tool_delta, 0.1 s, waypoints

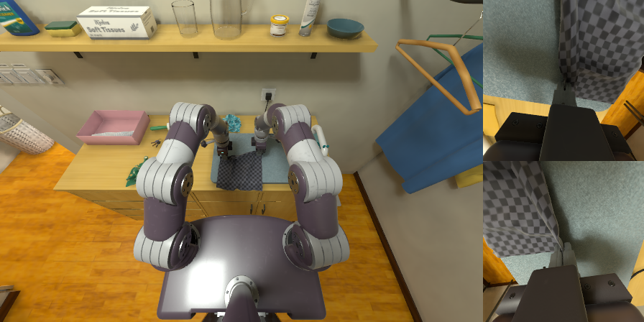R 96 726 518, 1 100 0, -1 0 100, 6. L -90 727 492, 1 100 0, 0 0 -100, 2. Base. Head 0 57. Camera 1676, 0 84 54, 100 0 0

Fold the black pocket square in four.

R500500500500500501499 L500500500501499500502 B500500500 E500499
